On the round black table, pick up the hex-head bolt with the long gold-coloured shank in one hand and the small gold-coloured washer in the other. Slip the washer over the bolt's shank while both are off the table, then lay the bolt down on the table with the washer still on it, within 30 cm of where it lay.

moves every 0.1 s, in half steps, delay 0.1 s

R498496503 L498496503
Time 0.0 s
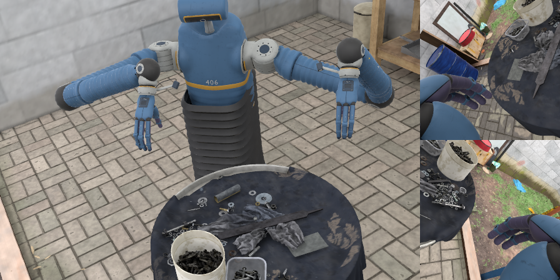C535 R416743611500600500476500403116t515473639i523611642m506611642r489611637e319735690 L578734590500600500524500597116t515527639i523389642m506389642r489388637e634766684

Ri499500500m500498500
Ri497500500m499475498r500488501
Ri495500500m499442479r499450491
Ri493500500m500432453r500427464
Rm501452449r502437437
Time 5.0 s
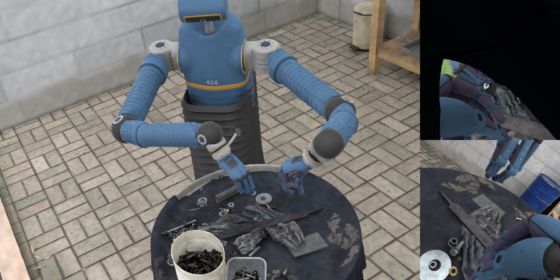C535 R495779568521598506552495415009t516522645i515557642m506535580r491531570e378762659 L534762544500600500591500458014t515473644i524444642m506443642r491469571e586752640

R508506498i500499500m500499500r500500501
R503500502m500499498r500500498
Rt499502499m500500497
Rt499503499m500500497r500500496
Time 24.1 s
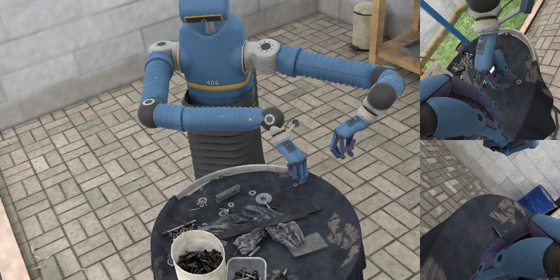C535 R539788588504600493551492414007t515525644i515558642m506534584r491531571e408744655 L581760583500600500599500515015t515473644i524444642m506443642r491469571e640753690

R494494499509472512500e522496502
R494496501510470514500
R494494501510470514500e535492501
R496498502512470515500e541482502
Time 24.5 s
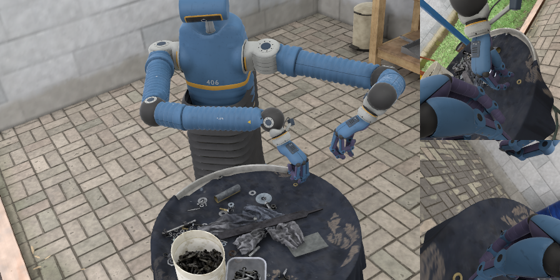C535 R538787588495600500568503427007t515525644i515558642m506534584r491531571e410742655 L581760583500600500599500515015t515473644i524444642m506443642r491469571e640752690

R494496499512470515500e542482505
R494492499510470514500
R494494501511470512500m501501501
R493498503511470512500
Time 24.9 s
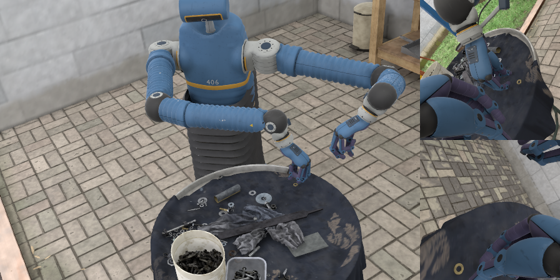C535 R537787588483598506582517445007t515525644i515558642m506534584r491531571e416738656 L581760583500600500599500515015t515473644i524444642m506443642r491469571e640752690

R494496501510470514500
R494496501509472515500
R496496502509476512500
R496494502506480509500
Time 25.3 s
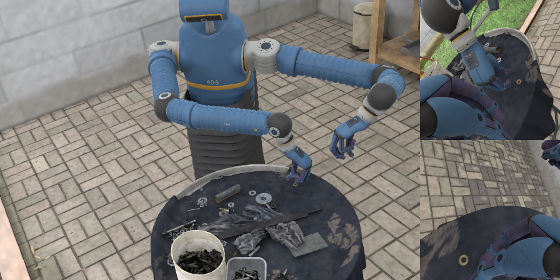C535 R535787588472596509589529465006t515525644i515558642m506535584r491531571e424739656 L581761583500600500599500515015t515473644i524444642m506443642r491469571e640752690

R496496502505486508500
R496496502504492505500
hold
hold
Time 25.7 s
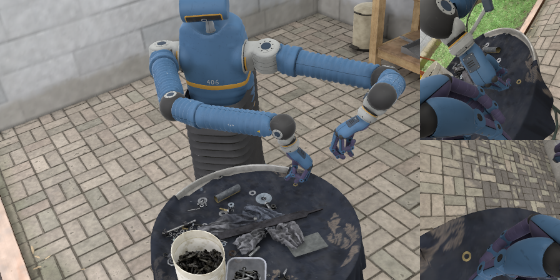C535 R534787588467594510590534475006t515525644i515558642m506535584r491531571e430739657 L581761583500600500599500515015t515473644i524444642m506443642r491469571e640752690

hold
R500498504m500501501
R500504504
R498508503
R498508503497500501500e515504502
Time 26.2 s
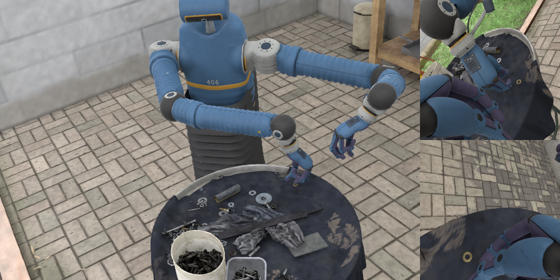C535 R535788588467594510590534475007t515525644i515558642m506535585r491531571e430740657 L581761583500600500599500515015t515473644i524444642m506443642r491469571e640752690

R500508504
R499506506
R499506506
R498506503
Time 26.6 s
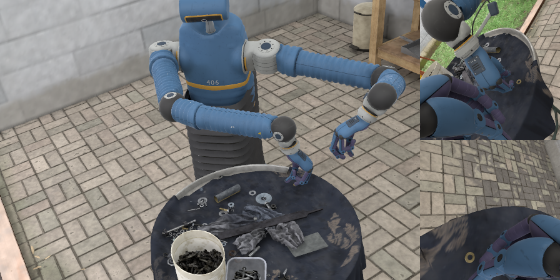C535 R535790588467594509590534474007t515525644i515558642m506535585r491531571e429740657 L581761583500600500599500515015t515473644i524444642m506443642r491469571e640752690

R498508503
R498506503
R498504503
R498504503
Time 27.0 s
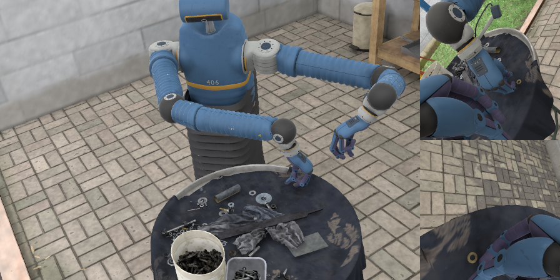C535 R535792588467594509590534474007t515525644i515558642m506535585r491531571e429742657 L581761583500600500599500515015t515473644i524444642m506443642r491469571e640752690

R498504503
R499504502
R498494503t500499499
Ri499502501
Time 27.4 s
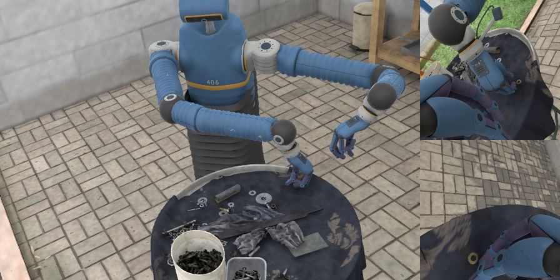C535 R535793588467594509590534474005t515525644i516556641m506535585r491531571e429742657 L581760583500600500599500515015t515473644i524444642m506443642r491469571e640752690

hold
hold
Rt499497500
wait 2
R500496507t499499500
R500496512
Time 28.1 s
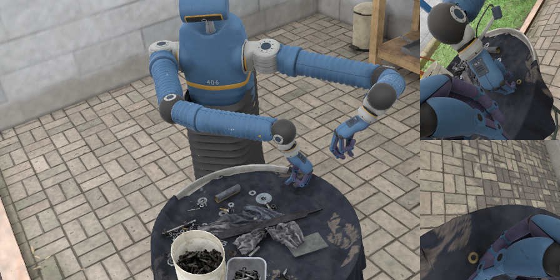C535 R535793588467594509590534474006t516525644i515558642m506536585r491531571e429742657 L581761583500600500599500515015t515473644i524444642m506443642r491469571e640752690

R500498512
R498498511
R499496509i500501500
R497496508
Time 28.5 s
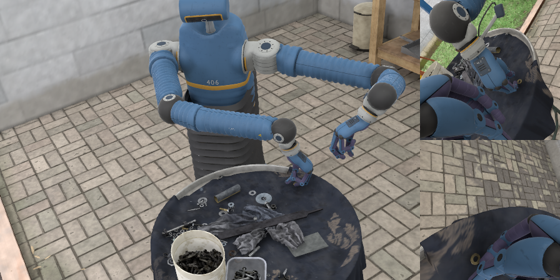C535 R535793590467594509590534474006t516525644i515558642m506536585r491531571e428742657 L581761583500600500599500515015t515473644i524444642m506443642r491469571e640752690

R499496506500498500500
hold
hold
Ri500501500
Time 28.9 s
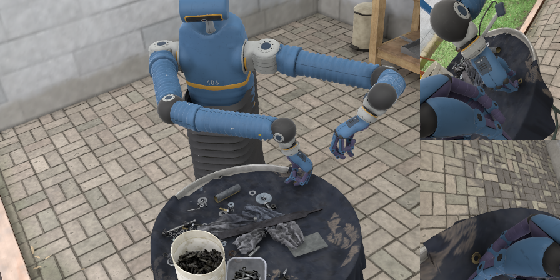C535 R535793591467594508591534475006t516525644i515558642m506536585r491531571e428742657 L581761583500600500599500515015t515473644i524444642m506443642r491469571e640752690

R497492501
R497486498500500496500
R496480495503500492500i500499500e511500502
R494478499504498486500i500499500e496494500
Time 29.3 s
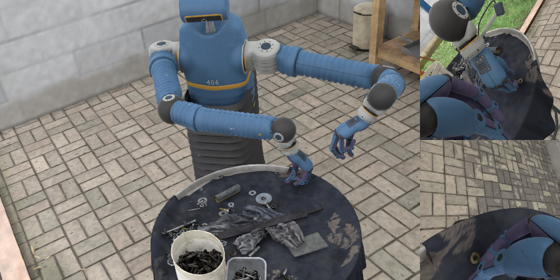C535 R535792590468594509591533475007t516525644i515559642m506536585r491531571e427742657 L581761583500600500599500515015t515473644i524444642m506443642r491469571e640752690

R494476501505496480500e484500499
R494478501507494474500e478514498
R496482500509494470500e478518498
R499492502510494469500e480520497
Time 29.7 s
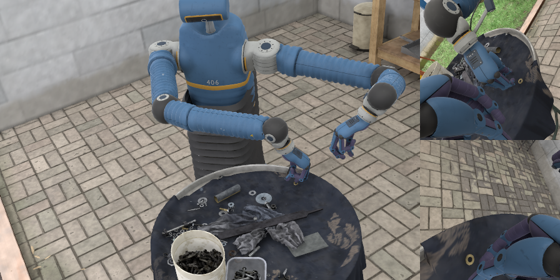C535 R535788590481597511595521479006t516525644i515558642m506536585r491531571e421741656 L581760583500600500599500515015t515473644i524444642m506443642r491469571e640752690

R503498502509496470500e485520498
R505498503507496474500e491524499
R503498502507496478500
R501496503505498484500e502524501
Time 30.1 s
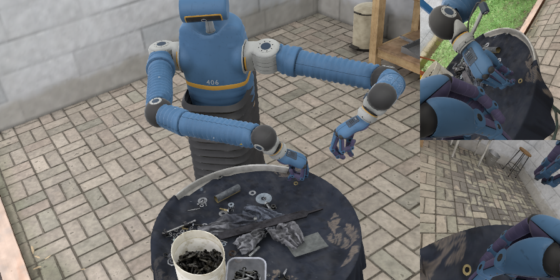C535 R537788590501598517599502483006t516525644i515558642m506536585r491531571e414744655 L581761583500600500599500515015t515473644i524444642m506443642r491469571e640752690

R500500504504498490500
hold
R499496502501500498500
hold
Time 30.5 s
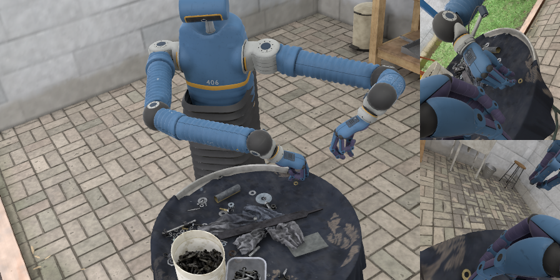C535 R538788590508598520599495485006t516525644i515558642m506536585r491531571e412747655 L581761583500600500599500515015t515473644i524444642m506443642r491469571e640752690

hold
R499500506498496499500
R499504509498492499500e521508501
R498506511500488500500e525508501
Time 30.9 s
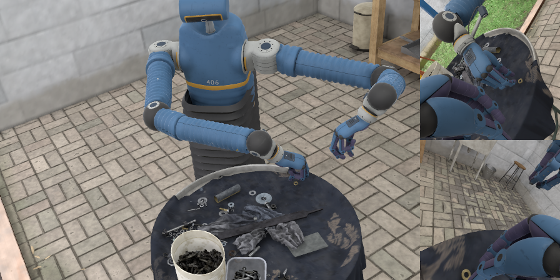C535 R538788590509598520599494486006t516525644i515558642m506536585r491531571e413748655 L581761583500600500599500515015t515473644i524444642m506443642r491469571e640752690

R498506511500488500500
R499514509500492500500
R500516507500496500500m500500499
R499514506
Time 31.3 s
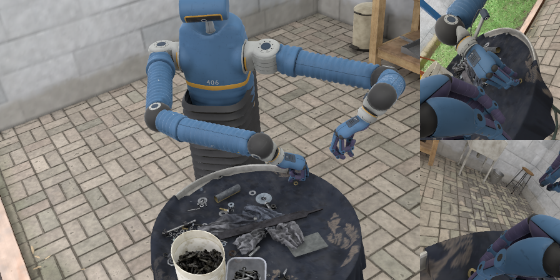C535 R538791592507598521600494493006t516525644i515558642m506536585r491531571e414749655 L581761583500600500599500515015t515473644i524444642m506443642r491469571e640752690

R498508503
R499504502
R499502502
R498502503
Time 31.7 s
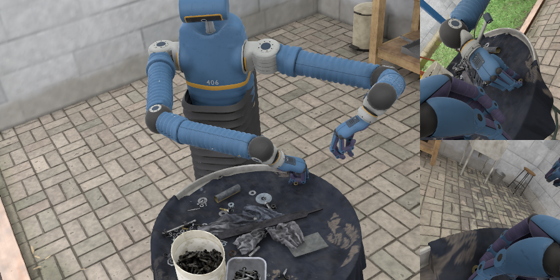C535 R538794592507598521600494494006t516525644i515558642m506535584r491531571e414751655 L581760583500600500599500515015t515473644i524444642m506443642r491469571e640752690

R498504503
Rt498499500
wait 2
Rt499503500i500497500m500499499
Rt499505500i500495500
hold
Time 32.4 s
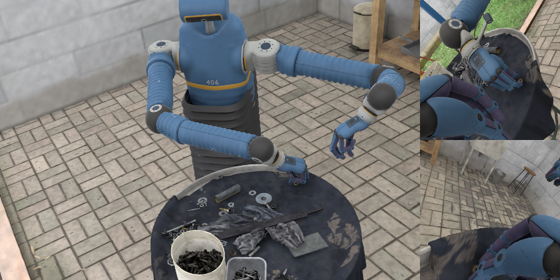C535 R538794592507598521600494494005t516526644i515556642m506535584r491531571e414751655 L581761583500600500599500515015t515473644i524444642m506443642r491469571e640752690

Rt499505500i500495500
hold
Rt499505499
hold
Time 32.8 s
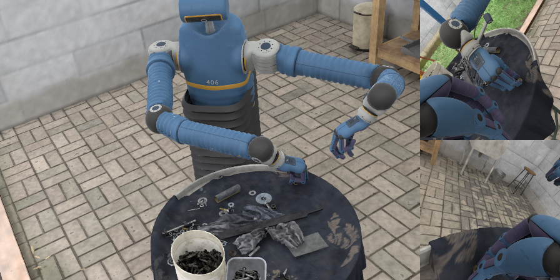C535 R537794592507598521600495494002t516527644i515552643m506535583r491531571e414751655 L581761583500600500599500515015t515473644i524444642m506443642r491469571e640753690

hold
Rt499502500i500496498m500500498r500500499
Rt499503500i501495498r500501497
Rm500500497r500500496
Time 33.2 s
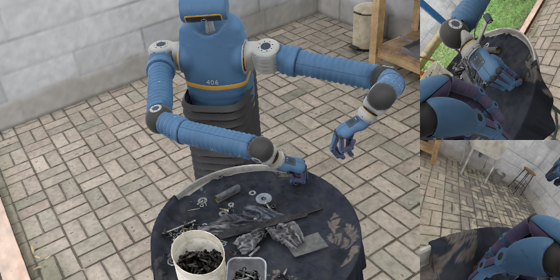C535 R537794592507598521600494494000t516528644i515552642m506535583r491531570e414751655 L581761583500600500599500515015t515473644i524444642m506443642r491469571e640753690

Rt499504500m500500497r500500496
Ri500496499m500500497r500501497
Rm500500497r500501497
Rm500500496
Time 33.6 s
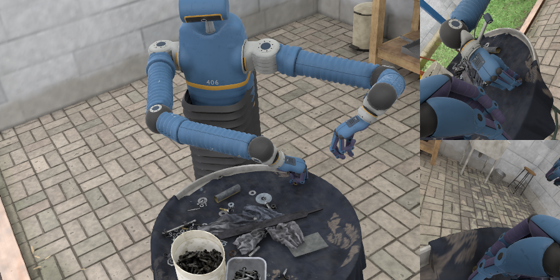C535 R537794592507598521600494494000t516528644i516551642m506535581r491532565e414751655 L581761583500600500599500515015t515473644i524444642m506443642r491469571e640752690

hold
hold
R501500503m500500496
R501498503
R500496504
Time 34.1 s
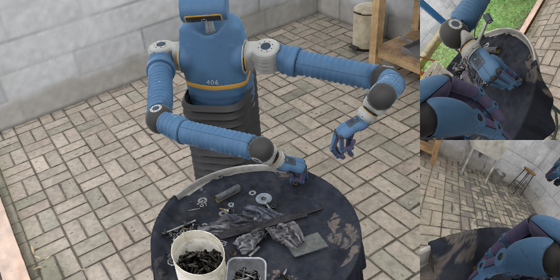C535 R538794592507598521600494494000t516528644i515551642m506536579r491533564e414751655 L581761583500600500599500515015t515473644i524444642m506443642r491469571e640752690

R498494503m500500496
R498490503
R498484503
R490472501501504498500m501500496e504490500
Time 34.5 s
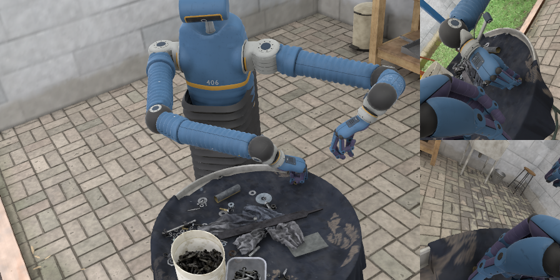C535 R538793592507598521600494494000t516528644i515551643m506536577r491533564e414751655 L581761583500600500599500515015t515473644i524444642m506443642r491469571e640752690

R480460497502508497500e491470499
R468442492503516495500e472454499
R458428488506522494500e465456499
R448424489508526491500e450466502
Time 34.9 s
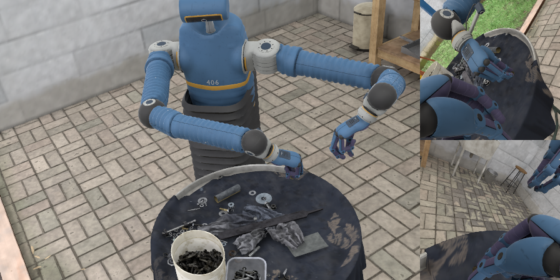C535 R533784590511597522599492485000t517529644i515551643m507536577r491533564e409744655 L581760583500600500599500515015t515473644i524444642m506443642r491469571e640752690

R441428489509532489500
R435440490509534489500
R436452493511534490500
R435458495511534490500
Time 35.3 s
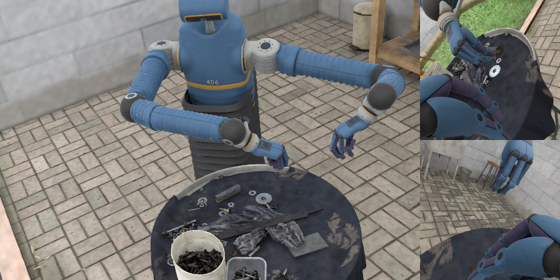C535 R521770588523594524592487462000t517529644i515551643m507536577r491533564e392736656 L581760583500600500599500515015t515473644i524444642m506443642r491469571e640752690

R437458496510534492500 L496496502
R437460496510534492500 L477498495498502499500
R437460496509534489500 L456500487497506501500
R435462495509534489500 L434504478497510501500
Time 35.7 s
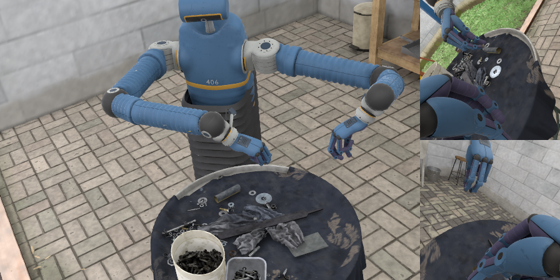C535 R509762587535591523578485439000t517529644i515551643m507536577r491533564e375731660 L578761582500600499599500514015t515473644i524444642m506443642r491469571e639752689

R435462495511534490500 L418504473496512500500
R437460496510534492500 L408506471496512500500
R438458497508534491500e449454529 L406506470496512500500
R437460499508534491500e452448531 L406506470494512501500e467514463
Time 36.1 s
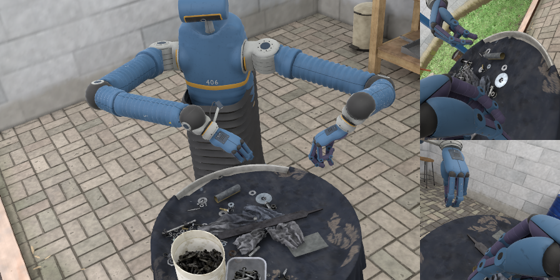C535 R496754585547586519559485421000t517529644i515551643m507536577r491533564e360724666 L560763576499600497600501505015t515473644i524444642m506443642r491469571e632756679

R437460499510534492500e456448534 L404506469494512501500e446514438
R437460499510534492500e460452534 L405504467496514500500
R438456497508534491500e466444535 L403504466496514500500
R438464497509534489500e468448537 L404508469493512500500
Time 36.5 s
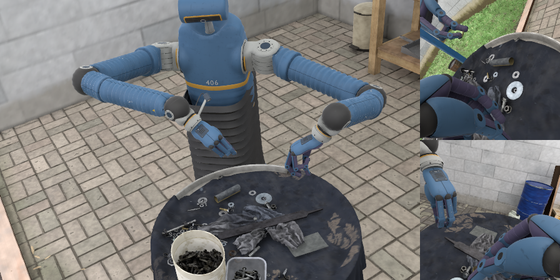C535 R483746583557581511536488407000t517529644i515551643m507536577r491533564e348711675 L540765568499600494600501495015t515473644i524444642m506443642r491469571e621759666

R440462498510534492500e475446536 L404508469493512500500
R439458500510534492500e478444538 L406504470494512501500
R437460499510534492500e480446539 L406506470494512501500
R437462499510534492500e485452535 L404508469496514500500
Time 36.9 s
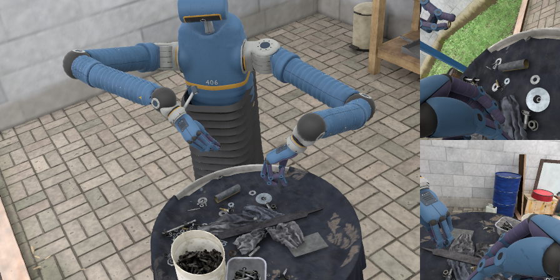C535 R471738582564576501510493401000t517529644i515551643m507536577r491533564e341697684 L520767561497599490599501486015t515473644i524444642m506443642r491469571e607760654

R440458498508534491500e485456535 L403506470494514499500
R446464499508530491500e490462531 L403510477493512500500
R451468500507528493500e494470525 L404516487494510501500
R464474501505522496500e498480515 L405524502494510501500
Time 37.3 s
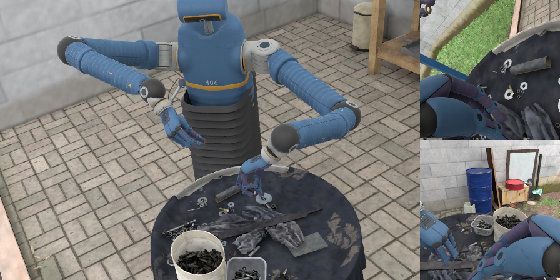C535 R459731580569572490487500401000t517529644i515551643m507536577r491533564e336686694 L500770554496599487597501477015t515473644i524444642m506443642r491469571e592761644

R476480501504514498500e500488507 L407528513494510501500
R487488502503508499500 L418530522496510500500
L430528525497508501500
L446520523
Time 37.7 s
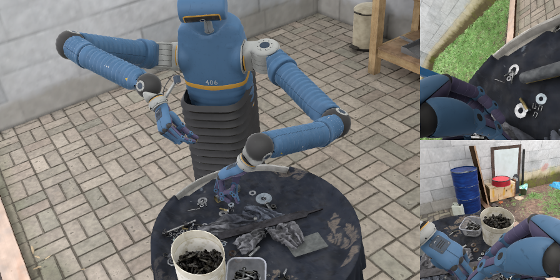C535 R454728579569571486477503403000t517529644i515551643m507536577r491533564e335682698 L481777557495599484595500470015t515473644i524444642m506443642r491469571e582765639

R498496503 L463512517497502501500
L479504511
L491498506500502500500
hold
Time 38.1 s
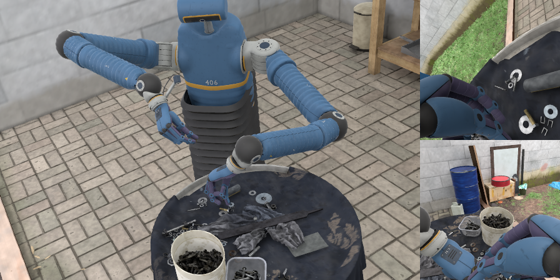C535 R454728579569571486477503403000t517529644i515551643m507536577r491533564e335682698 L474780559495598483595500468015t515473644i524444642m506443642r491469571e579768638

hold
L504506509503504499500
L507516516504510498500
L507524519507514497500
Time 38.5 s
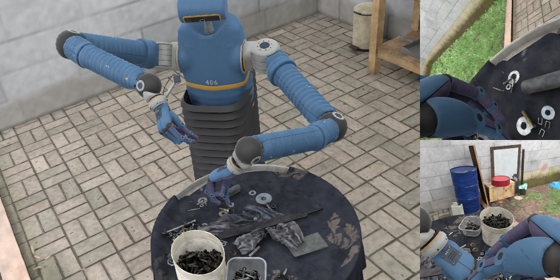C535 R454728579569571486477503403000t517529644i515551643m507536577r491533564e335682698 L475781560495599485594500466015t515473644i524444642m506443642r491469571e579768638

L506526520507514497500
L506530518505510496500
L504534512504506498500
L502530508503504499500
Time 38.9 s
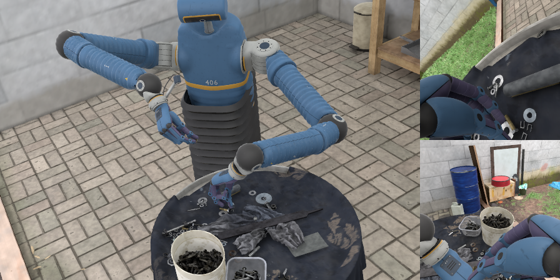C535 R454728579569571486477503403000t517529644i515551643m507536577r491533564e335682698 L476788564496599489591499458015t515473644i524444642m506443642r491469571e579771639

L500522504501502498500e496508500
L499512502
L499504502
L498502503
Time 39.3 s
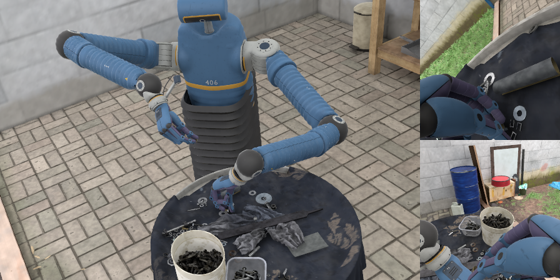C535 R454728579569571486477503403000t517529644i515551643m507536577r491533564e335682698 L477793564496599490590499457015t515473644i524444642m506443642r491469571e579773639

L498502503
L499504502
hold
L501502503
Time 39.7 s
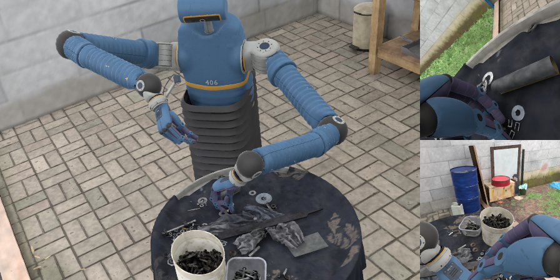C535 R454728579569571486477503403000t517529644i515551643m507536577r491533564e335682698 L477794564496599490590499457014t515473644i524444642m506444641r491469571e580773640

Lm500500501
L499500502i500500501
hold
Lt499500500
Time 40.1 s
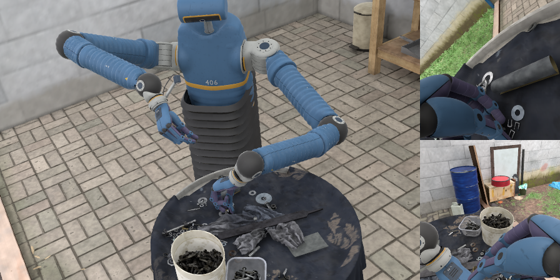C535 R454728579569571486477503403000t517529644i515551643m507536577r491533564e335682698 L477794564496599490590499457014t515473644i524444642m506444642r491469571e580774640

Lt500498500i500501500m500501500
Lt500495500i500505500m500505500
hold
Lt500495500i500505500m500505500
Lt500501500i500506500m500505500
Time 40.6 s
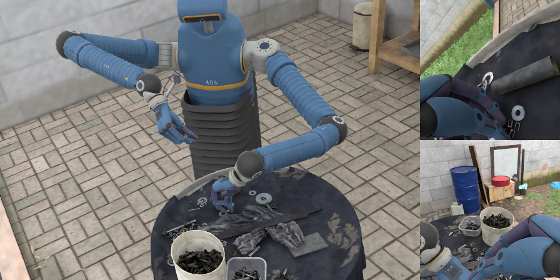C535 R454728579569571486477503403000t517529644i515551643m507536577r491533564e335682698 L477794564496599490590499457008t515471644i524447642m506448642r491469571e579774640

Lm500505500
Li499506500m500505500
Lt500496500i499501499m500500499r500500499
Lt500493500i499501499m500500499r500500496
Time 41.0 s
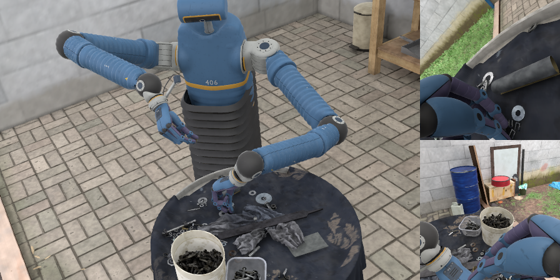C535 R454728579569571486477503403000t517529644i515551643m507536577r491533564e335682698 L476794564496599490590499457004t515472644i524452643m506453642r491469571e579774640

hold
Lt501493500i499502499m500502499r500500496
Lr500499496
hold
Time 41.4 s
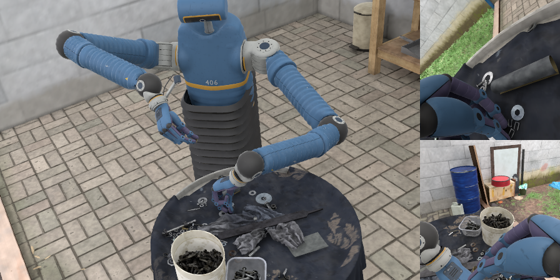C535 R454728579569571486477503403000t517529644i515551643m507536577r491533564e335682698 L477794564496599490590499457002t514470644i524452642m506453641r491469567e579774640

Lm500501500r500499496
hold
hold
L498496503i499503499r500498498
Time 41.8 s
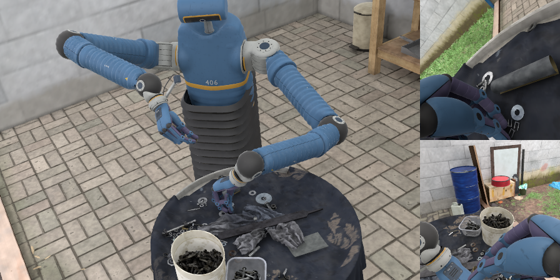C535 R454728579569571486477503403000t517529644i515551643m507536577r491533564e335682698 L477794564496599490590499457002t514469644i523452642m506454641r491467562e580774640

L498494503
L499490502
L499484502
L500470504500496504500
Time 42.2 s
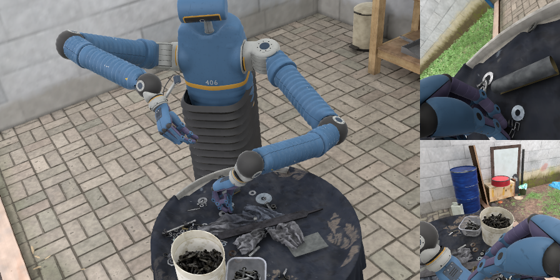C535 R454728579569571486477503403000t517529644i515551643m507536577r491533564e335682698 L477794564496599490590499457001t515469644i523452642m506453642r491465560e579773640

L501458506500494512500
L505440508503490518500
L506430509504488524500e521500511
L507430511502486527500e530504516
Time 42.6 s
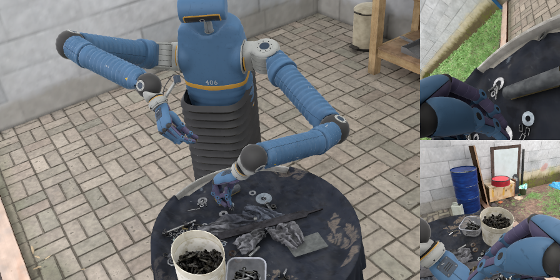C535 R454728579569571486477503403000t517529644i515551643m507536577r491533564e335682698 L477786565489599491592506461000t515468644i523452642m506453642r491465560e582773641

Rt497504500i500495498 L504438517503484530500e531514519
L504452519504482531500
L503460521504482531500
L503466521504482531500
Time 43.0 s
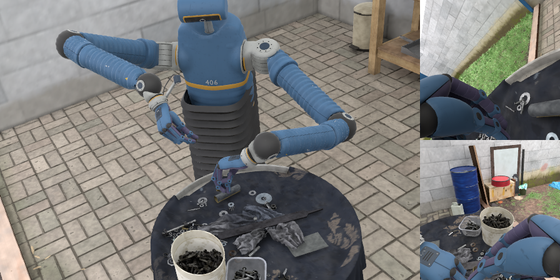C535 R454728579569571486477503403000t516529644i515551643m507536577r491533564e335682698 L477773568470595491592527472000t515468644i523452642m506453642r491465560e590775645

L501468524504484531500t500496499i500503499
L504470524503484533500
L504470524503482533500
L504470524504482531500t500495500i499504499m500503499e534532536
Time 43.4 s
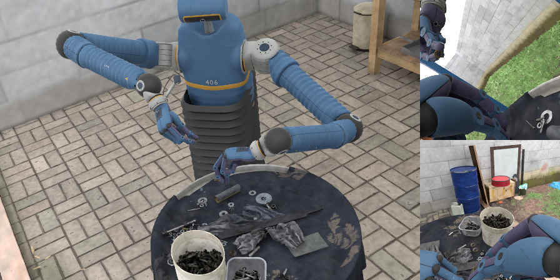C535 R454728579569571486477503403000t516529644i515551643m507536577r491533564e335682698 L477766572450586488586548484000t514468644i524452642m506453642r491465560e598781652

L501468524504484531500
L501470524502484532500
L501470524502484532500
L501470524504482531500
